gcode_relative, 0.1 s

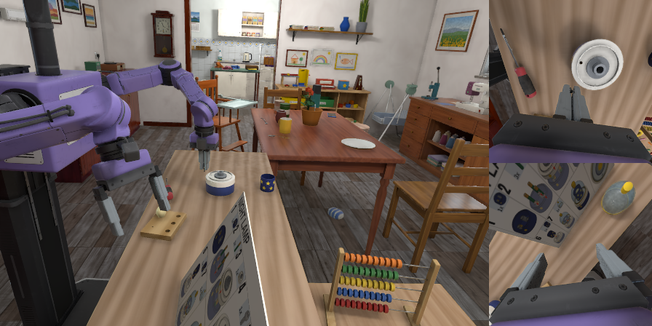R 446 -413 1002, 31 -15 -94, -63 -77 -9, 94. L 494 116 895, 0 0 -100, 99 -13 0, 7. Base. Camera 643 -925 1328, 0 93 -37, 100 2 5

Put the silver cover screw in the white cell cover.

T2 G91 G1 X4.5 Y10.4 Z0.2 A0.0 B0.0 C0.0 S0.4
